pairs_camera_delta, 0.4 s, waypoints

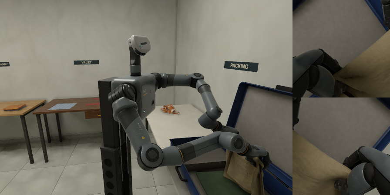R 519 313 781, 34 89 31, 92 -38 6, 4, tips 18 41 122, 25 61 125, 6 62 125, -13 54 120. L 500 270 947, 35 91 22, -94 35 4, 2, tips 15 -43 121, 25 -62 126, 6 -62 125, -13 -55 121. Base. Camera 723, -2 -97 -25

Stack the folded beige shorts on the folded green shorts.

R: position x=-116 y=+113 z=+12 rotation rx=-0.7 ry=-1.6 rz=+4.7 grip=-4 thumb thumb_x=+4 thumb_y=+30 thumb_z=-16 index index_x=-2 index_y=-23 index_z=-10 middle middle_x=+0 middle_y=-12 middle_z=-5 ring ring_x=+1 ring_y=-3 ring_z=-1 | L: position x=-118 y=+113 z=+12 rotation rx=-0.1 ry=-1.2 rz=+4.9 grip=-2 thumb thumb_x=+7 thumb_y=-28 thumb_z=-15 index index_x=-2 index_y=+23 index_z=-10 middle middle_x=+0 middle_y=+13 middle_z=-6 ring ring_x=+0 ring_y=+2 ring_z=-1
